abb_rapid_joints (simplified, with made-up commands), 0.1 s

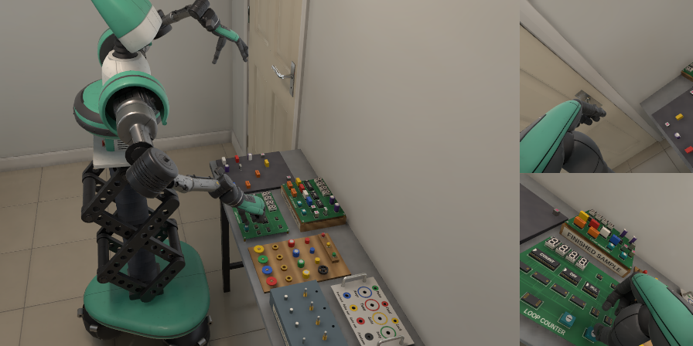R joints 28 91 -70 127 8 -33 86, 356 -313 39, 4 7 -100, 100 1 4, 11, tips 15 29 124, 15 65 125, 6 43 74, -10 40 66, -21 39 60. L joints 83 68 -50 134 74 -97 59, 399 201 390, 0 0 -100, -100 0 0, 96, tips 15 12 123, 21 -106 124, 4 -106 125, -13 -107 122, -28 -104 102. Torso joints 301. Base. Camera 30 -1479 1119, 23 77 -59, 96 -27 2
T_ROB_R: MoveAbsJ [27.8,90.6,-69.9,126.8,8.0,-32.8,85.6], v10, fine, tool0;
T_ROB_R: g_MoveTo 10.5;
T_ROB_R: Set_thumb [15.0,28.9,124.3];
T_ROB_R: Set_index [15.1,65.4,125.0];
T_ROB_R: Set_middle [6.5,43.4,74.2];
T_ROB_R: Set_ring [-9.7,40.0,65.8];
T_ROB_R: Set_little [-21.0,38.7,59.6];
T_ROB_L: MoveAbsJ [83.3,67.6,-50.4,134.2,74.3,-97.3,59.5], v10, fine, tool0;
T_ROB_L: g_MoveTo 96.0;
T_ROB_L: Set_thumb [15.1,12.0,123.1];
T_ROB_L: Set_index [21.1,-105.7,124.2];
T_ROB_L: Set_middle [4.0,-106.2,125.3];
T_ROB_L: Set_ring [-12.5,-106.9,121.6];
T_ROB_L: Set_little [-28.1,-104.4,102.2];
Set_torso [300.6];
Set_base [0.0,0.0,0.0];

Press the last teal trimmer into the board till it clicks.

T_ROB_R: MoveAbsJ [27.6,90.4,-70.1,126.4,7.6,-32.5,85.8], v20, fine, tool0;
T_ROB_R: g_MoveTo 10.0;
T_ROB_R: Set_thumb [15.1,28.6,124.3];
T_ROB_R: Set_index [14.9,65.1,124.9];
T_ROB_R: Set_middle [6.4,42.8,73.5];
T_ROB_R: Set_little [-20.9,39.1,59.3];
Set_base [0.0,-0.2,0.0];
